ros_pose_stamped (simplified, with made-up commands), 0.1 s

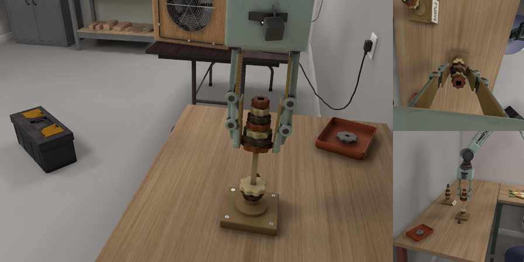R 668 331 1004, 0 0 -100, -100 0 0, 56. Base. Camera 690 -229 1323, -20 85 -49, 97 23 0
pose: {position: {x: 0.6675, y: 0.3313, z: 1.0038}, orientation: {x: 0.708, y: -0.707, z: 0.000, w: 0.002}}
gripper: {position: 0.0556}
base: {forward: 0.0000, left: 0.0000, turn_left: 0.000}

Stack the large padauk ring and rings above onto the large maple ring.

pose: {position: {x: 0.6675, y: 0.3313, z: 0.9858}, orientation: {x: 0.708, y: -0.707, z: 0.000, w: 0.000}}
gripper: {position: 0.0535}
